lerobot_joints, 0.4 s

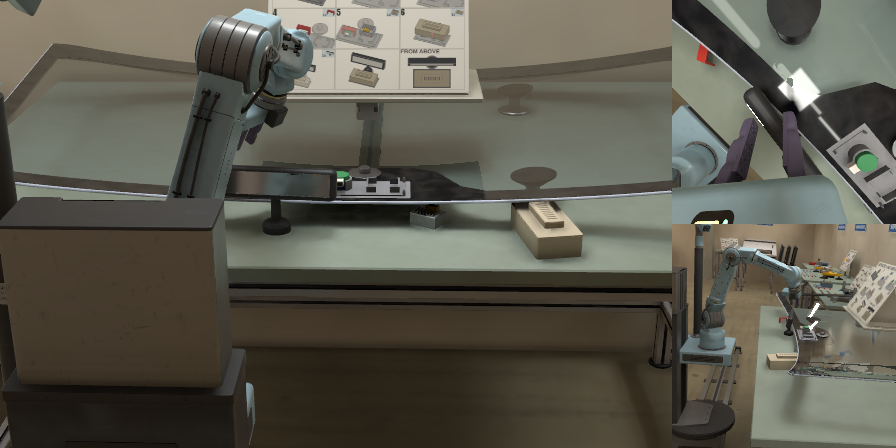R joints 53 18 45 97 -4 71 83, 536 -68 1019, 25 40 -88, 86 -51 1, 31. Torso joints 372. Base. Camera -1383 -353 1632, 92 6 -38, 6 -100 -1
{"j1.pos": 53.1, "j2.pos": 18.1, "j3.pos": 44.6, "j4.pos": 96.8, "j5.pos": -4.3, "j6.pos": 71.3, "j7.pos": 83.0, "grip.pos": 42, "t1.pos": 372.2, "forward.pos": 0.0, "left.pos": 0.0, "turn_left.pos": 0.0}

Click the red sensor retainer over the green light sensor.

{"j1.pos": 46.5, "j2.pos": 6.0, "j3.pos": 43.6, "j4.pos": 113.6, "j5.pos": 10.3, "j6.pos": 50.8, "j7.pos": 104.8, "grip.pos": 42, "t1.pos": 372.2, "forward.pos": 0.0, "left.pos": 0.2, "turn_left.pos": 0.0}
